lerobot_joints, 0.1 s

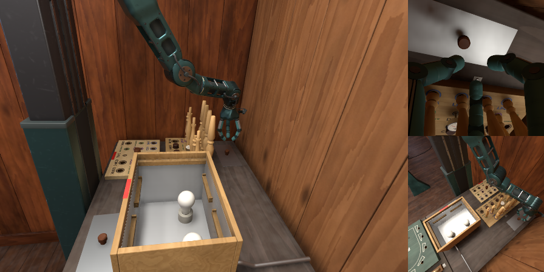R joints -22 27 52 28 -60 112, 511 197 107, 6 -16 -99, -21 -97 14, 34, tips 0 -25 153, 22 13 152, -22 12 153. Torso joints 827. Base. Camera 192 -696 557, 19 88 -44, 98 -17 8
{"j1.pos": -22.2, "j2.pos": 26.8, "j3.pos": 52.2, "j4.pos": 27.6, "j5.pos": -59.5, "j6.pos": 111.9, "grip.pos": 23, "thumb_x.pos": 0.0, "thumb_y.pos": -25.5, "thumb_z.pos": 152.6, "index_x.pos": 21.8, "index_y.pos": 12.6, "index_z.pos": 152.3, "middle_x.pos": -21.5, "middle_y.pos": 12.4, "middle_z.pos": 152.6, "t1.pos": 827.0, "forward.pos": 0.0, "left.pos": 0.0, "turn_left.pos": 0.0}

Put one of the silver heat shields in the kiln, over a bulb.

{"j1.pos": -23.4, "j2.pos": 29.2, "j3.pos": 47.8, "j4.pos": 27.7, "j5.pos": -58.0, "j6.pos": 111.1, "grip.pos": 23, "thumb_x.pos": 0.0, "thumb_y.pos": -25.4, "thumb_z.pos": 152.0, "index_x.pos": 21.3, "index_y.pos": 12.3, "index_z.pos": 151.7, "middle_x.pos": -21.5, "middle_y.pos": 12.2, "middle_z.pos": 152.2, "t1.pos": 827.0, "forward.pos": 0.0, "left.pos": 0.0, "turn_left.pos": 0.0}
